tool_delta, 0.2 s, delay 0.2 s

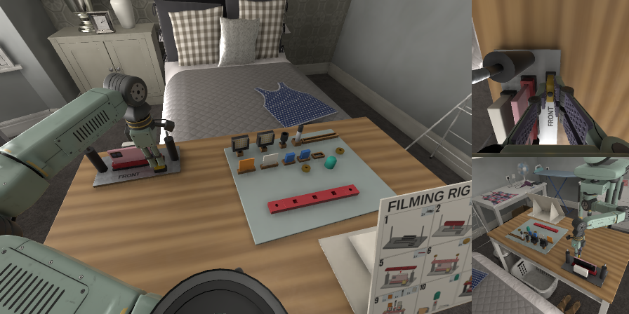R -260 466 443, 0 100 2, 23 2 -97, 11. Base. Head -12 46. Camera 532, 0 72 70, 100 0 0

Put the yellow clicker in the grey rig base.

R499500510500500500489 B500500500
